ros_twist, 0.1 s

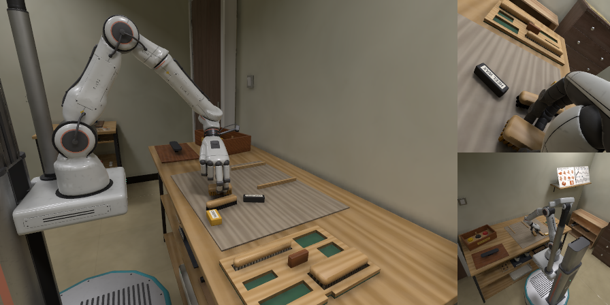R 526 -95 47, 0 1 -100, -24 -97 -1, 37, tips 21 36 176, 34 94 178, 9 95 178, -14 58 81, -31 59 74. Base. Camera 206 -870 440, 40 87 -29, 91 -41 1

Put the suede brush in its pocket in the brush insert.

twist: {linear: {x: 0.042, y: -0.093, z: 0.132}, angular: {x: 0.00, y: 0.00, z: 0.10}}
gripper: {position: 0.022}
thumb: {thumb_x: 0.000, thumb_y: 0.000, thumb_z: 0.000}
index: {index_x: 0.000, index_y: 0.000, index_z: 0.000}
middle: {middle_x: 0.000, middle_y: 0.000, middle_z: 0.000}
ring: {ring_x: 0.004, ring_y: 0.016, ring_z: -0.012}
little: {little_x: -0.005, little_y: 0.010, little_z: -0.006}
cmd_vel: {linear: {x: 0.000, y: 0.000}, angular: {z: 0.00}}
